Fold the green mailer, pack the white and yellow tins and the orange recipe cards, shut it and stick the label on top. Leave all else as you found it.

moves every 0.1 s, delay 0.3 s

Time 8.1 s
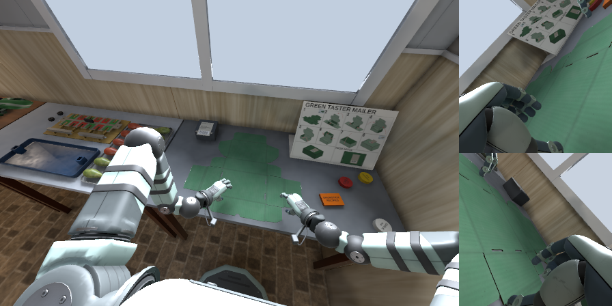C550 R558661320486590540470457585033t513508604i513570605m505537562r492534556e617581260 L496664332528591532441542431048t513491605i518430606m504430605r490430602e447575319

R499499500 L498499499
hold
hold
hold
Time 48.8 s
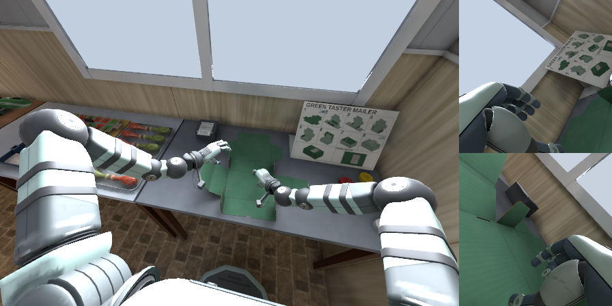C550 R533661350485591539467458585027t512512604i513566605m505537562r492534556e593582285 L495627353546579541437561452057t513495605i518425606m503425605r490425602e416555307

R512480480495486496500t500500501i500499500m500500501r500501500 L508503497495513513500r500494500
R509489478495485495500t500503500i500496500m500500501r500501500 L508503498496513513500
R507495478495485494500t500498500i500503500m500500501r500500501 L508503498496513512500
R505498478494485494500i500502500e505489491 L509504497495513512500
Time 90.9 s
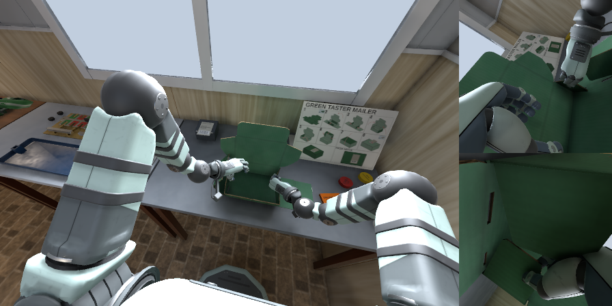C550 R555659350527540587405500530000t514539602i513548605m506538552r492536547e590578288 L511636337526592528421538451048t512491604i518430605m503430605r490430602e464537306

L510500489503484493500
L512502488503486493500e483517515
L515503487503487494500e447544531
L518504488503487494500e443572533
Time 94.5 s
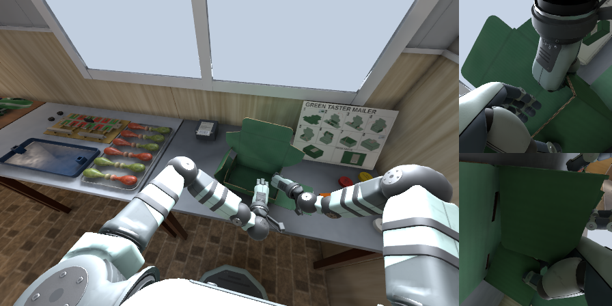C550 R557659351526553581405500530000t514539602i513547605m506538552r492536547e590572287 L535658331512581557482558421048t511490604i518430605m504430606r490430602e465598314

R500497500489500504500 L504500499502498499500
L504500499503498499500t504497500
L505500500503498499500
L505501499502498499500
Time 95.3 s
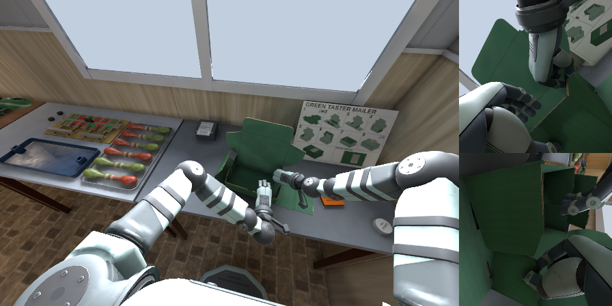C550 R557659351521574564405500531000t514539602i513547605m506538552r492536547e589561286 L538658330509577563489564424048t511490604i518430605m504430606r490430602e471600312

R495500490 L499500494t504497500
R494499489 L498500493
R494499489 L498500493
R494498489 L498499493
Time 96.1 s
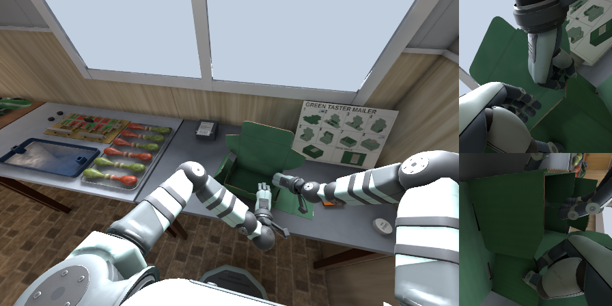C550 R556659346521574564405500531000t515539602i513547605m506538552r492536547e589560286 L537659327509577563489564424049t512492605i518430605m504430606r490430602e472601311

hold
R497498498501500500500
R497499497507500498500e504509500 Lt504495500
R496501497513500496500
R497501496515501495500
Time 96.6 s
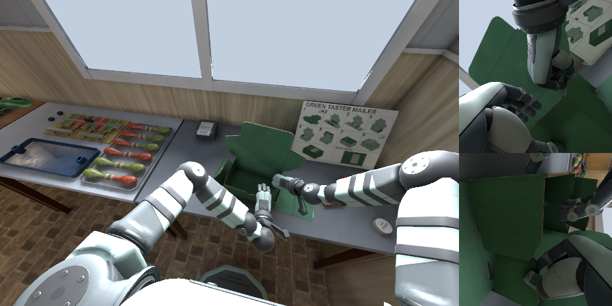C550 R555659345521574564405500531000t514539602i513547605m506538552r492536547e589560286 L537659326510577563488564424049t512492604i518430605m504430606r490430602e472601311

R497501496515501494500 Lt504495500
R497502497515501494500
R497502497515501495500
R498501497512500496500
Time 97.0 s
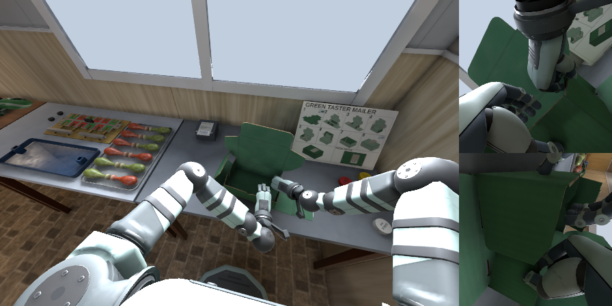C550 R555660345525562574405500532000t514539602i513547605m506538552r492536547e591566286 L536659326509577563488564424049t513492604i518430605m504430606r490430602e472601311

R499500497510500496500
R499500498509500496500 Lt503495500
R498500498508500497500
R498500498506500498500
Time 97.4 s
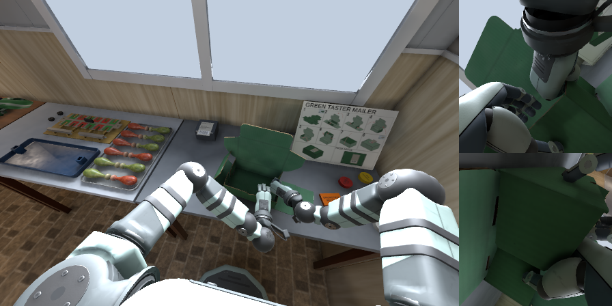C550 R555660345530545584406500533000t514539602i513547605m506538552r492536547e591577287 L537659326510577563488564424049t513491604i518430605m504430606r490430602e472601311

hold
Lt502495500
hold
Lt501497500i500499500m500499499r500498500
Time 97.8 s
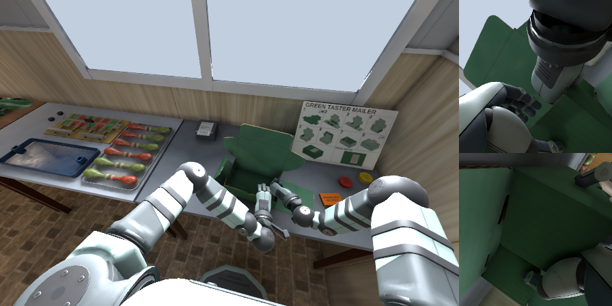C550 R555660345531535588406500534000t514539602i514547605m506538552r492536547e590583287 L537659326510577563489564424048t514491604i518430605m504430606r490430602e472601311

R499501498502501499500 Lt501501501i500496500m500496500r500495500
R499501498503503498500 Lt501502501
R499501498504503498500 Lt501502500
R499501498504503498500 Lt501502500
L499500499
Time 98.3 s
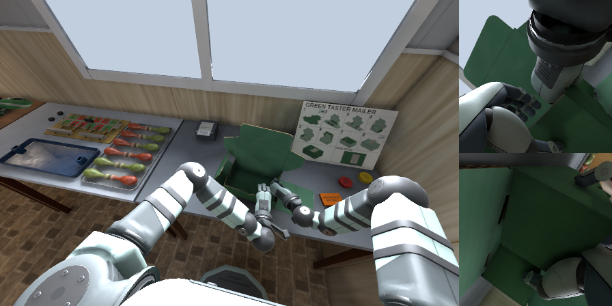C550 R555660345533535588406500535000t514539602i514547605m506538552r492536547e589583287 L537659326510577563489564424051t513492605i518428605m504428605r490427602e472601311

Lt500501500e507494500
Lt499501500
R500502498 Le509493499
Le511493498
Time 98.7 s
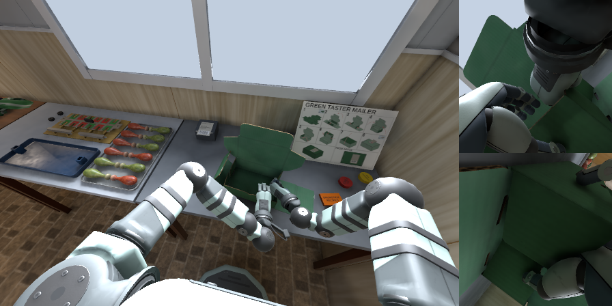C550 R555660345535533588407500538000t514539602i514547605m506538552r492536547e589584288 L537659326510577563489564424056t514494605i518426605m504426606r490426602e472601311

Le511495497
L497498498
L490494491500501500500
L482489486500504500500
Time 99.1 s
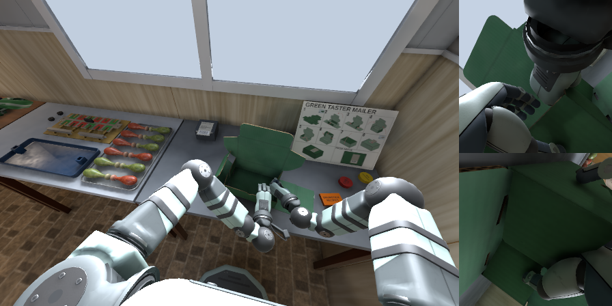C550 R555659345535533588407500538000t514539602i514547605m506538552r492536547e589584288 L537659326510577563489564424056t513495605i518426605m504426606r490426602e477597310

L480483490498510501500
L481479498496515502500
L482477501495517502500e479454511
L483478502495517502500e479453508
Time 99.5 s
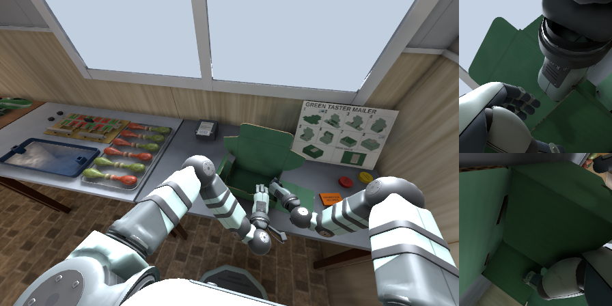C550 R555659345535533588407500538000t514539602i514547605m506538552r492536547e589584287 L533656323512577563486564424056t513495605i518426605m504426606r490426602e479592311

L484478502496517503500e480451503
L484479502496517503500e485448496
L483481503495517503500e498445487
L482484506494517504500
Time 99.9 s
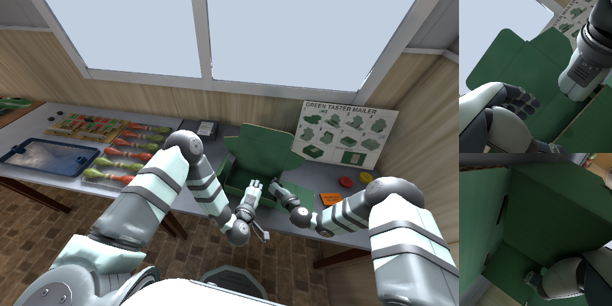C550 R555659345535533588407500538000t514539602i514547605m506538552r492536547e589584287 L525646323525582552463557427056t513495605i518426605m504426606r490426602e469566316

L481485511495516504500e518460477
L481486515496516505500e499472486
L480489518496516506500e481478494
L478493521496516506500e480482496
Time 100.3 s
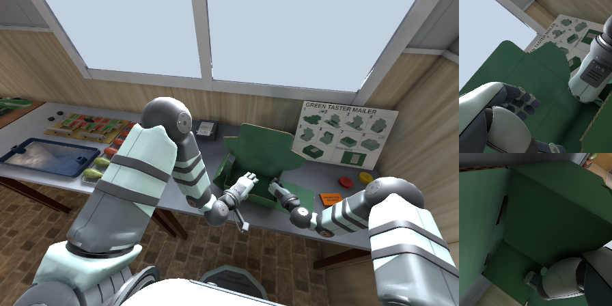C550 R555659345535533588407500538000t514539602i514547605m506538552r492536547e589584287 L519639325531586540445550434056t513495605i518426605m504426606r490425602e471548310

L479494523496516507500
L480495523496516507500
L480495523496516508500
L480495523496516508500
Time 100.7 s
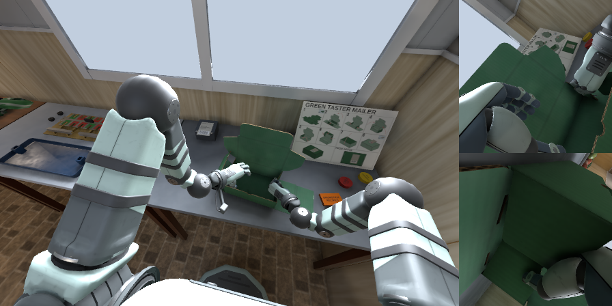C550 R555660345535533588407500538000t514539602i514547605m506538552r492536547e589584287 L511635332532591527426541446056t513495605i518426605m504426606r490425602e467538305

L479496524495516507500
L475498525495515507500
L468502526497513507500
L462507524498510505500
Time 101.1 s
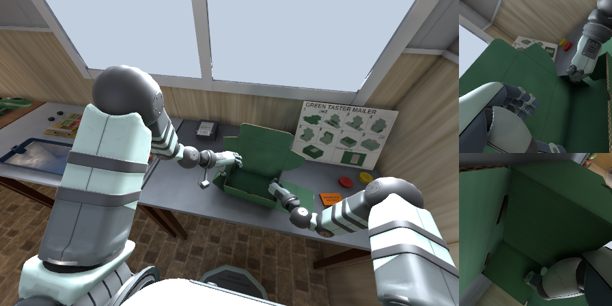C550 R555659345535533588407500538000t514539602i514547605m506538552r492536547e589584287 L502632343526596514411529464056t513495605i518426605m504426606r490425602e462535305

L456513521498506503500
L459515515
L475510507
hold
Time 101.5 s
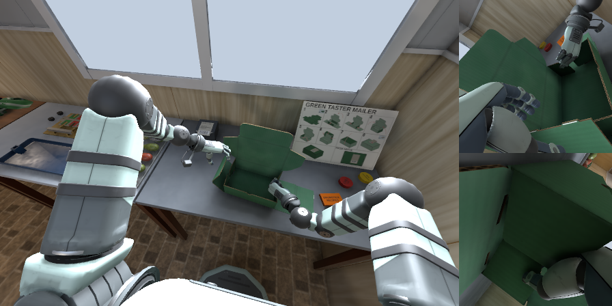C550 R555659345535533588407500538000t514539602i514547605m506538552r492536547e589584287 L488633354518598504404519481056t513495605i518426605m504426606r490425602e453541310

hold
hold
hold
hold
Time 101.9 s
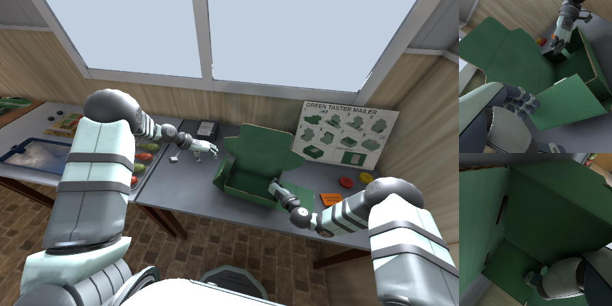C550 R555659345536533588407500538000t514539602i514547605m506538552r492536547e590584287 L477638358517598503403518483056t513495605i518426605m504426606r490425602e446548313

L498520500
L497539500500501499500
L502540499501504497500
L511528497501508494500
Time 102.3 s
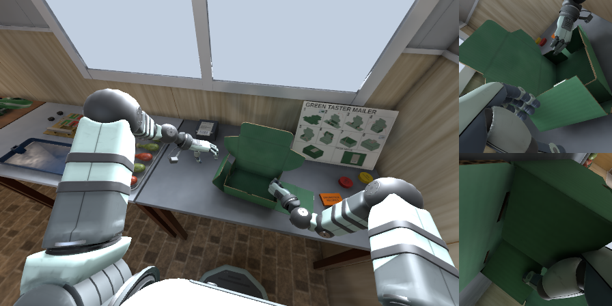C550 R555660345536533588407500538000t514539602i514547605m506538552r492536547e590585287 L477639359517598503403518483056t513495605i518426605m504426606r490425602e445550314

Rt503528481 L517513495501511492500
L520503495501513491500
L523499494500513490500
L526500493500513489500e491534501
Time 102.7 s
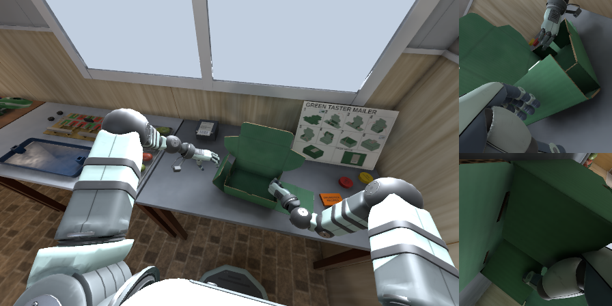C550 R555660345536533588407500538000t514539602i514547605m506538552r492536547e590585287 L479653358522598502403522489056t513495605i518426605m504426606r490425602e444563317

L527501493499513489500i500499500e489539498
L527502493499514490500e494547496
L525502494499514492500e502550493
L522502495499512494500m499499500e508547492
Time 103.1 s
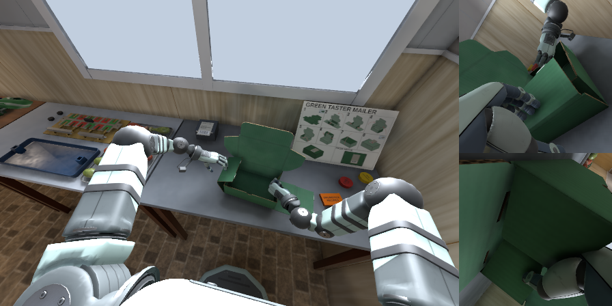C550 R555659345536532588407500538000t514539602i514547605m506538552r492536547e589584287 L489653356536593497407537508056t513495605i518426605m504426606r490425602e440575318

L518501495501507501500
L515501493503503509500
L509499495504501510500
L502499497502500506500m500500499
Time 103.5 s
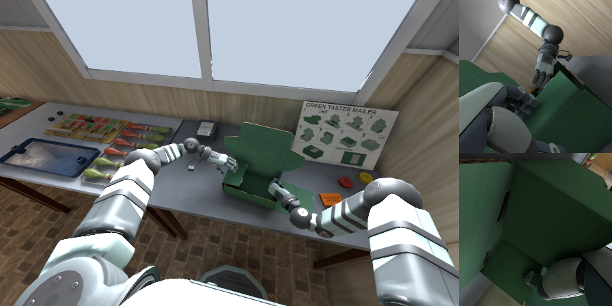C550 R555660345536532588407500538000t514539602i514547605m506538552r492536547e590585287 L500655354546588486416548525057t513495605i518425605m504426606r490425602e440595316

Li500501500
Lt500494500i500505500m501503500
Lt500488499i500508500m501504500
Lt500485499i500509500m501505500r500506500
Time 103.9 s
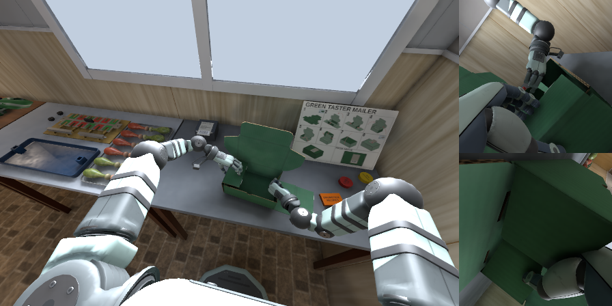C550 R555659345536532588407500538000t514539602i514547605m506538552r492536547e589585287 L503655353535593488412537529057t513495605i518425605m503425605r490425602e446586318

Lt500489499m500505500
L501498498i500506499m500506500r500508500
Lm500506500r500509500
Lt500498500i500503500r500509500
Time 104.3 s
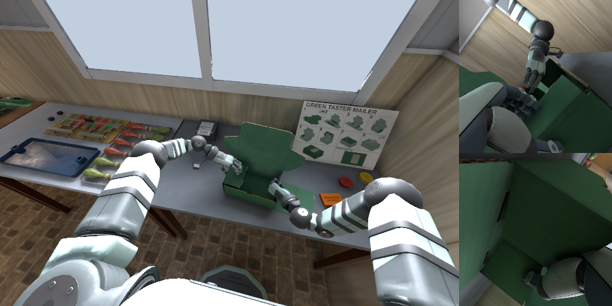C550 R555659345536532588407500538000t514539602i514547605m506538552r492536547e590585287 L503656353535593488412537529046t513488605i518432605m504429605r490426602e446586318

hold
Lt500499500m500501501
L502500496501500501500t500496499i500501500m500501500
L506503494502499508500t500494499i500502500
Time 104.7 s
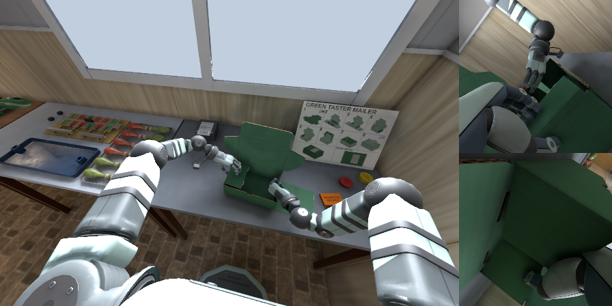C550 R555659345536532588407500538000t514539602i514547605m506538552r492536547e590585287 L503655353535593488412537529037t513485604i518437605m504434605r490437602e446586318

L508507494504499514500t500491499i500504500m500503500r500502500
L507509495505500517500t501492499i500503500m500502500
L504511496505500516500i500501500m500503500
L502513497505500515500t502491499
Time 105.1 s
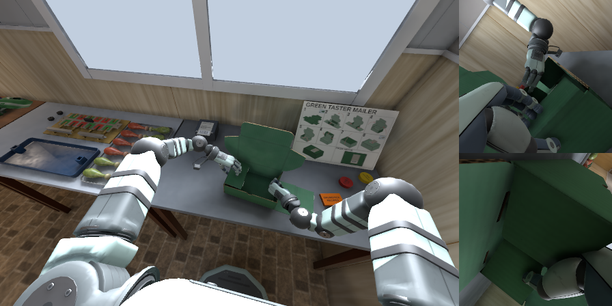C550 R555660345536532588407500538000t514539602i514547605m506538552r492536547e590585287 L505656352528595491409530529036t512486604i518438605m504436605r490440602e453577319

L501513498504500513500t502490499
L499511499502500508500t502488498i500503499m500503499
L497510499501500504500t501488498i500505499m500504499
L496510499t501488498i500506499r500501500
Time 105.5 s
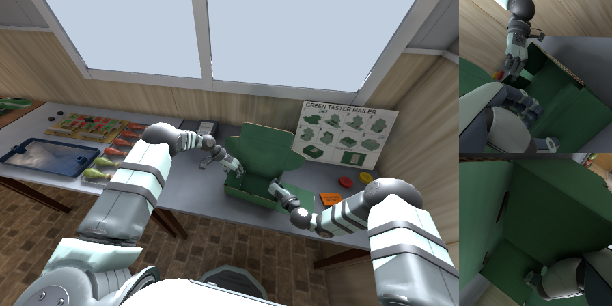C550 R555660345536532588407500538000t514539602i514547605m506538552r492536547e589585288 L504660352508600498405508530033t512485604i518440605m504438605r490442602e461571318

L496509500t501489498i500505499m500503500r500502500
L495508503t501489498i500505499m500504500r500501500
L494507505t501489498i500506499r500501500
L495507504t500490498i499508499m500504499r500502500
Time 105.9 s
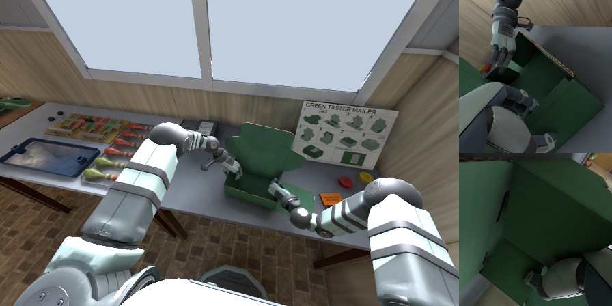C550 R555660345536532588407500538000t514539602i514547605m506538552r492536547e589585287 L503664353500600501405500530023t513478603i518443604m504442604r490442602e464571317

L496510502t500490497i499509498m500506498
L497512501t500490497i499510498m500507499r500503499
L498512500t500489496i500510497m500506499r500503499
L498510499t500488496i500510497m500505499r500502500
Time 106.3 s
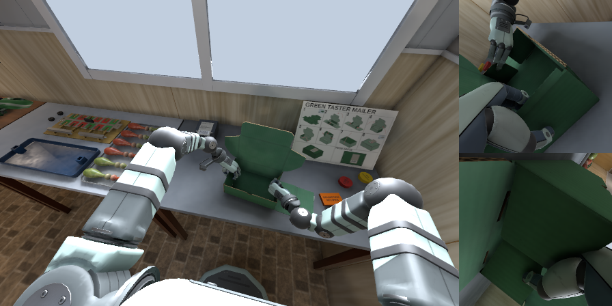C550 R555660345536532588407500538000t514539602i514547605m506538552r492536547e589585288 L501666355501600500405501531015t514472603i518445604m504444604r490443602e462575318

L498509499t501487495i500510497m500505498
Lt501486495r500501500
L499506499499500499500t501485495i499509497m500505499r500502500
L498505499497500493500i499509497
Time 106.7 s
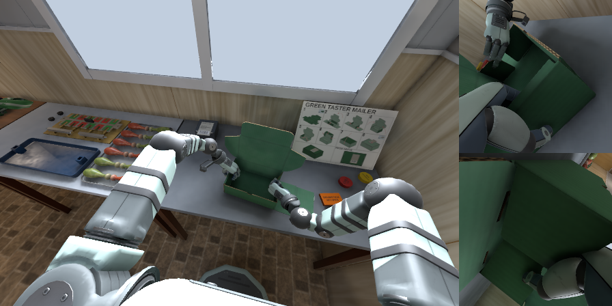C550 R555660345536532588407500538000t514539602i514547605m506538552r492536547e589585288 L501668355501600501405500530008t514470602i518449603m504448604r490446601e461578318

L498505499495500488500t501483494i499510497m500505499r500502500
L498504499495500485500t501482492i500512496m500506498r500502500
L498503499495500484500t502481492m500507498r500503499
L499503499495500485500t502481492i500513495m500507497
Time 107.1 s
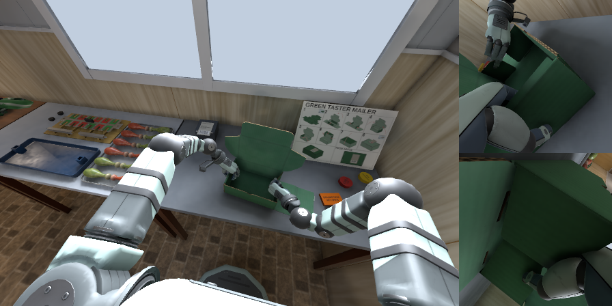C549 R555660345536532588407500538000t514539602i514547605m506538552r492536547e589585288 L501669355508600498405508531006t513469602i517451603m504449604r490448602e456584319

L498502499496499486500t502480491i499514494m500508496r500504499
L497502499
L497503499499499496500i499513495m500507497
hold
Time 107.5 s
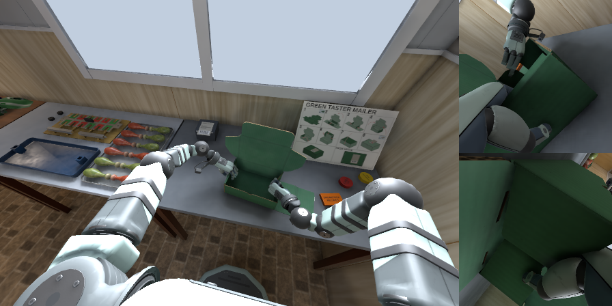C550 R555660345536532588407500538000t514539602i514547605m506538552r492536547e590585288 L501669355527596491409528530005t514468602i518451604m503450604r489448602e448598316

hold
hold
L499506497499500501500
Rt503528482i508464474 L501509497501501505500
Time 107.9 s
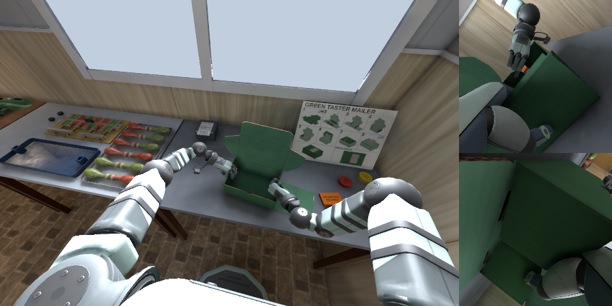C549 R555659345536532588407500538000t514539602i514547605m506538552r492536547e589585288 L501669356531595491410533529006t514470602i518452604m503451604r489449602e446602315

L502512496502501507500t502477490m501506498e510500500
L502515496501500507500
L503518495500499506500
L503519495
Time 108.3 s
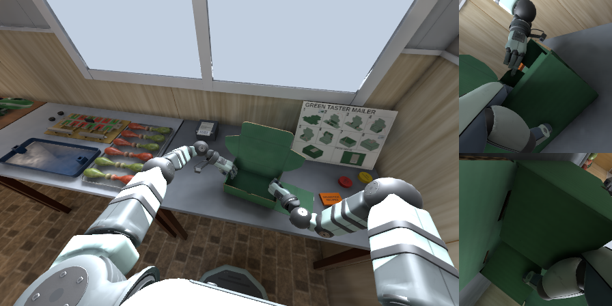C549 R555660346536532588407500538000t514539602i514547605m506538552r492536547e589585289 L501669357525596493409526531004t514468602i519452604m503451604r489449602e449600317

L503516494499500502500
hold
hold
Lt501484493i498510496m500505498r501503499
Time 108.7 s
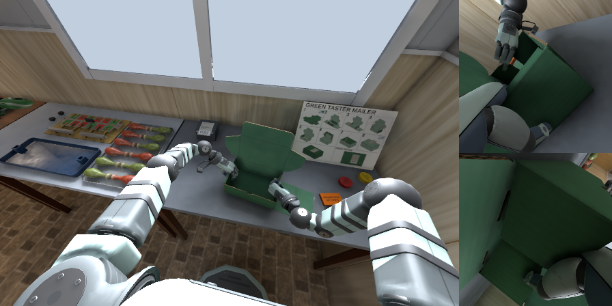C549 R555660346536532588407500538000t514539602i514547605m506538552r492536547e590585289 L501671357518598496407518532003t514467602i519452604m504450605r489449602e452598317

L504515494t500494498i499503499m500502499r500501500
L505515493t500501500i500499500m500499500r500499500
Li501499500
L505513493m500498500r500498500
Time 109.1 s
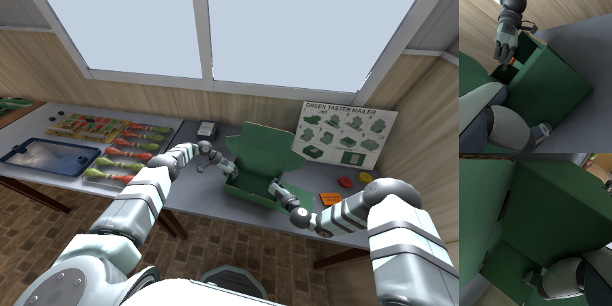C549 R556660346536532588407500538000t514539602i514547605m506538552r492536547e590585289 L502671357517598496407518532004t514467602i518451604m504450605r489449602e453598317

L504511494t500498499i501498500m500498500r500498500
L503505494t501500499i500496500m500496500r500496500
L502499495t500504500i500494500m500494500r500495500
L502499496t500507502i499494501
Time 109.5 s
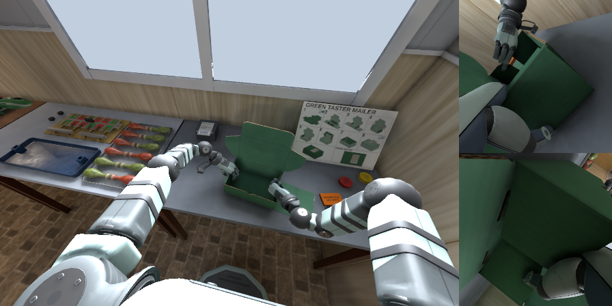C549 R555660345536532588407500538000t514539602i514547605m506538552r492536547e590585288 L502672357518598495407518532009t514471602i519451604m504449605r489448602e453598317

Lt499508502m500496501
L500505497t499505502i499497501
L500511498t499502501
L499514498
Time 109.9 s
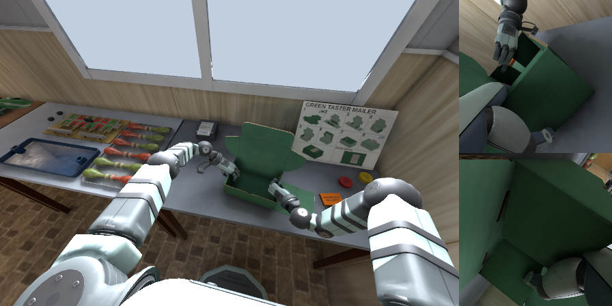C550 R555660345536532588407500538000t514539602i514547605m506538552r492536547e589585287 L502671355517598494407518532018t514475603i519445605m504444604r489443602e453595317

L498517497
L496516496
L495515496
hold
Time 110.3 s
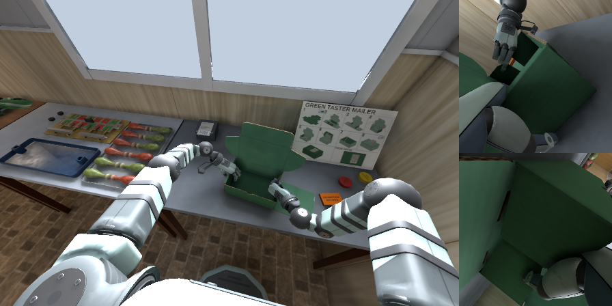C549 R555660345536532588407500538000t514539602i514547605m506538552r492536547e589585288 L503672356518598496407518532025t513480605i518442605m504442605r489442602e453598317

Lt499500500
hold
hold
Rt502526485i506470482m500500501 Lt498501500
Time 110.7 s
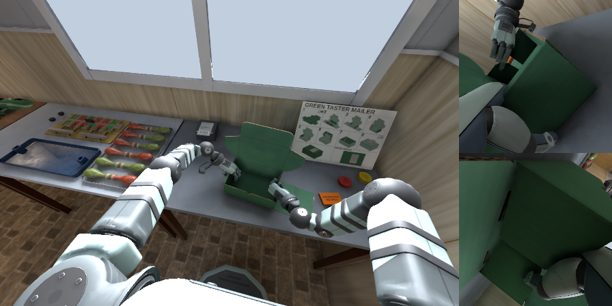C549 R555660346536532588407500538000t514539602i514547605m506538552r492536547e589585289 L503673357516599497407516533024t514479604i518442605m504442605r489442602e453599317

Rt500513494i502486494m500498510r500498503
Rt498488504i501509502m499505534r500495521 L495514495497499499500
Rt498464504i502532501m497533549r498514548 Lt497502501
Rt498460502i503538499m498547542r497544552
